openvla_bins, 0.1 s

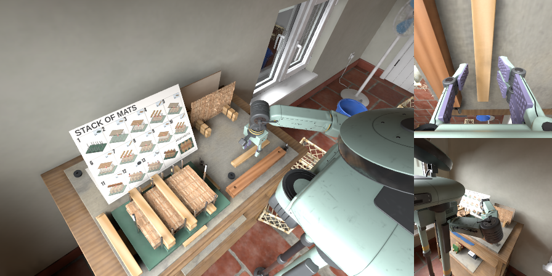R 198 46 1092, 4 55 83, -64 -63 44, 50. Base. Camera 891, 11 -65 -76

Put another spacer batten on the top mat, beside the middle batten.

128 130 131 128 127 127 106 128 128 128
